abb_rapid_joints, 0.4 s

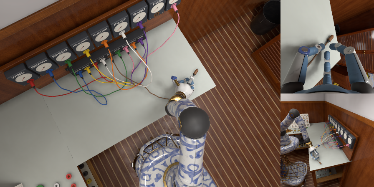R joints 25 42 2 131 45 -51 52, 450 -317 890, 36 -74 -57, -65 -63 41, 16, tips 0 -16 146, 14 8 146, -14 8 146. Torso joints 561. Base. Camera 342 50 2018, 16 -9 -98, -50 -87 0
MoveAbsJ [25.3,41.6,1.9,131.1,44.8,-50.7,52.3], vmax, fine, tool0;
g_MoveTo 15.8;
Set_thumb [0.0,-15.7,146.5];
Set_index [13.5,8.0,146.5];
Set_middle [-14.2,7.9,146.4];
Set_torso [561.1];
Set_base [0.0,0.0,0.0];

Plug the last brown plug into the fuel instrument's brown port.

MoveAbsJ [25.2,41.7,1.8,130.8,45.6,-50.3,51.9], vmax, fine, tool0;
g_MoveTo 16.0;
Set_index [13.7,7.7,146.3];
Set_middle [-14.6,8.3,146.5];
